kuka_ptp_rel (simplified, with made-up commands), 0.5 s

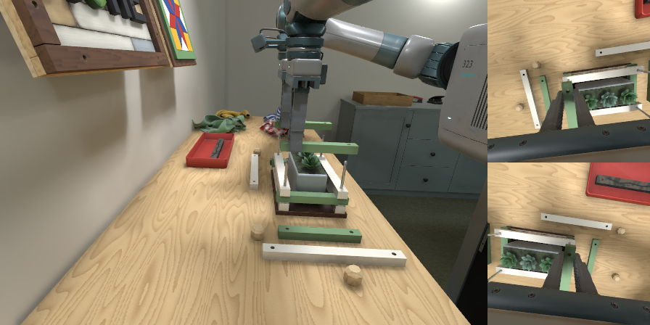R joints 108 31 -98 109 -75 86 -102, 549 -112 963, 0 0 -100, -2 -100 0, 21. L joints 107 29 -97 108 105 -87 77, 551 98 963, 0 0 -100, -1 -100 0, 21. Torso joints 609. Base. Camera 644 652 1127, 2 -94 -35, -100 -3 3

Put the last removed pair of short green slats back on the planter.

R: PTP_REL {A1 -1.71, A2 0.03, A3 -0.77, A4 0.69, A5 -1.97, A6 -1.23, A7 0.59}
R: GRIP(11.9)
L: PTP_REL {A1 -1.74, A2 -0.11, A3 -0.82, A4 0.53, A5 -1.99, A6 1.28, A7 0.56}
L: GRIP(12.0)
